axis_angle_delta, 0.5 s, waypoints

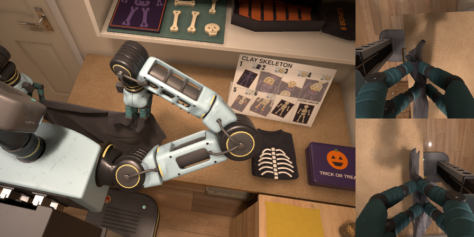R 253 -208 492, 0 0 -100, -100 -1 0, 0, tips 18 -3 130, 19 8 131, -19 20 129, -19 5 127. L 238 158 437, 0 0 -100, 100 0 0, 0, tips 18 9 132, 19 -8 132, -19 4 127, -19 21 129. Base. Camera -107 -388 1164, 47 9 -88, 19 -98 0

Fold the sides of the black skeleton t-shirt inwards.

right position: 0.0 0.0 0.0; thumb: 0.0 2.8 -2.1; index: 0.0 -4.2 -3.5; middle: 0.0 -3.6 -2.1; ring: 0.0 3.0 -2.8
left position: 0.0 0.0 0.0; gripper: 0.0; thumb: 0.0 -3.1 -2.1; index: 0.0 4.3 -3.7; middle: 0.0 3.1 -2.9; ring: 0.0 -3.8 -2.3
